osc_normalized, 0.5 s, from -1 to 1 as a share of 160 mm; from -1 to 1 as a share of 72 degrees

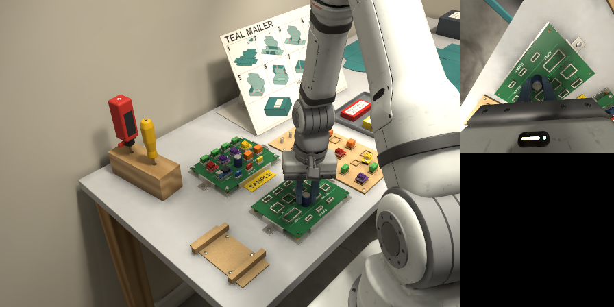R 398 -219 34, 2 -2 -100, 69 72 0, 21. Base. Camera -37 409 715, 59 -55 -59, -70 -71 -4

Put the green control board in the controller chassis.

[0.003, -0.005, -0.023, 0.006, 0.014, -0.001, 1.00, 0.000, 0.000, 0.000]
